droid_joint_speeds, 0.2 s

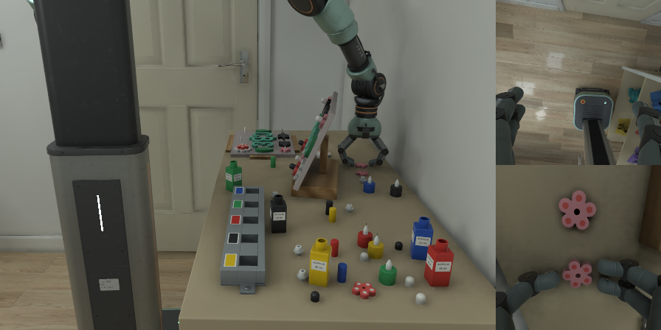R joints -33 52 48 88 -41 -131, 93 -675 4, 0 0 -100, 21 98 0, 39, tips 0 -29 129, 12 28 130, -12 27 131. L joints 35 -7 79 -6 -115 91, 579 187 287, 0 0 -100, 0 -100 0, 126, tips 0 75 145, 12 -74 147, -12 -74 147. Torso joints 930. Base. Camera -1062 -294 420, 94 -4 -33, -5 -100 0

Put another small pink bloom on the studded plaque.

[0.00, 0.00, 0.00, 0.00, 0.00, 0.00, 0.73, 0.000, 0.020, 0.000, 0.000, -0.023, -0.004, 0.000, -0.025, -0.005, 0.00, 0.00, 0.00, 0.00, 0.00, 0.00, 0.00, 0.000, 0.000, 0.000, 0.000, 0.000, 0.000, 0.000, 0.000, 0.000, 0.000, 0.000, 0.000, 0.00]
